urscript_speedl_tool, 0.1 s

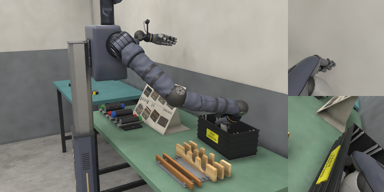R 381 576 1299, 0 100 1, -35 -1 94, 9, tips 15 30 124, 15 64 126, 6 45 63, -10 43 56, -22 42 51. L 188 127 1913, 87 24 -44, -45 1 -89, 96, tips 15 12 123, 21 -106 124, 4 -106 125, -13 -107 122, -28 -104 102. Base. Camera 637, 0 26 97, 100 1 0

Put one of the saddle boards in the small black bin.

speedl(in_tool([-0.003, -0.002, 0.034, 0.00, 0.00, 0.00]), a=5) # right
rq_move(255) # right
set_thumb([0.000, 0.000, 0.000]) # right
set_index([0.000, 0.000, 0.000]) # right
set_middle([0.000, 0.000, 0.000]) # right
set_ring([0.000, 0.000, 0.000]) # right
set_little([0.000, 0.000, 0.000]) # right
speedl(in_tool([0.000, 0.000, 0.000, 0.00, 0.00, 0.00]), a=5) # left
rq_move(0) # left
set_thumb([0.000, 0.000, 0.000]) # left
set_index([0.000, 0.000, 0.000]) # left
set_middle([0.000, 0.000, 0.000]) # left
set_ring([0.000, 0.000, 0.000]) # left
set_little([0.000, 0.000, 0.000]) # left
set_base([0.000, 0.000, 0.00])
